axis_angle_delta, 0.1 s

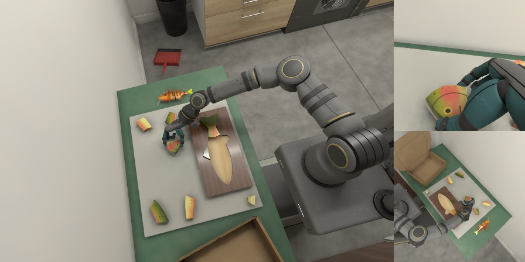R 532 -239 37, 20 59 -78, 95 -31 1, 33, tips 12 8 105, 13 71 106, 6 36 57. Base. Camera 455 74 838, -3 -39 -92, -97 24 -7

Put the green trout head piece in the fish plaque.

position: -1.6 1.7 1.9; rotation: 0.00 0.00 -1.00 11.0; gripper: 1.9; thumb: 0.0 1.4 -0.1; index: 0.1 -1.3 -0.1; middle: 0.0 0.0 -0.1
base: 0.0 0.0 0.0
